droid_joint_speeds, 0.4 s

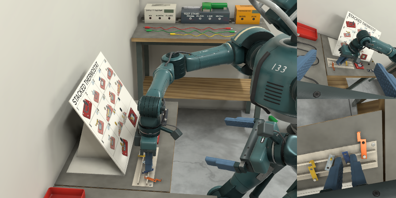R joints 86 2 -89 64 -97 88 -98, 526 36 36, 4 0 -100, 34 94 1, 15. L joints 21 36 33 122 -83 90 1, 414 292 269, 60 -77 -23, -67 -64 37, 110. Torso joints 301. Base. Camera 757 943 754, -22 -86 -46, -96 26 -2

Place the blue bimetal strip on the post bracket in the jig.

[-0.04, 0.00, -0.02, -0.01, -0.02, -0.04, -0.01, 0.87, 0.00, 0.00, 0.00, 0.00, 0.00, 0.00, 0.00, 0.00, 0.000, 0.000, 0.000, 0.000]
